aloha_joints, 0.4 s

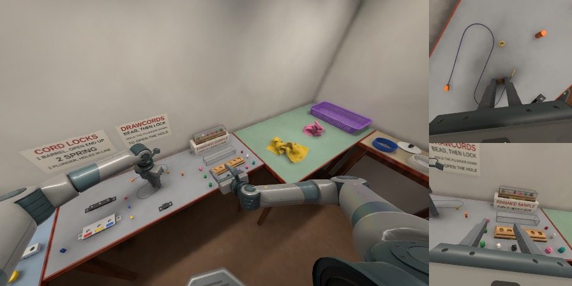R joints 41 46 -84 129 -19 -69 -98, 584 -137 127, 88 23 -42, 25 -97 0, 75. L joints 61 34 -81 87 -113 81 27, 629 210 17, 0 0 -100, -43 -90 0, 24. Torso joints 800. Base. Camera 137 -17 731, 72 -15 -67, -21 -98 0
[1.069, 0.598, -1.409, 1.515, -1.979, 1.420, 0.474, 0.19, 0.716, 0.801, -1.472, 2.245, -0.337, -1.197, -1.707, 0.59, 0.800, 0.000, 0.000, 0.000]

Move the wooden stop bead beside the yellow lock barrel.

[1.073, 0.600, -1.408, 1.519, -1.976, 1.426, 0.475, 0.00, 0.716, 0.801, -1.472, 2.245, -0.337, -1.197, -1.707, 0.59, 0.800, 0.000, 0.000, -0.001]
